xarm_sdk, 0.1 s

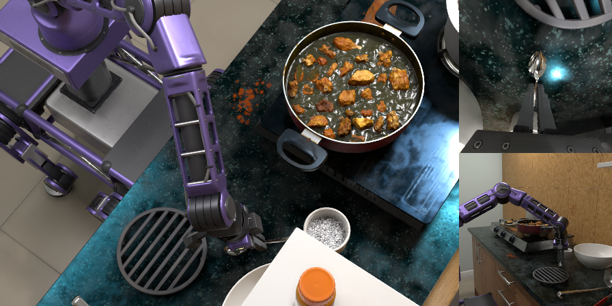R 630 -165 14, 21 22 -95, -72 69 0, 5. Camera 928 -499 1444, -29 29 -91, 81 58 -7
arm.set_servo_cartesian([630.1, -164.5, 14.2, 179.8, 17.9, -133.8])
arm.set_gripper_position(55)

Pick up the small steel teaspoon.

arm.set_servo_cartesian([630.7, -164.6, 15.6, 175.9, 17.8, -135.0])
arm.set_gripper_position(1)
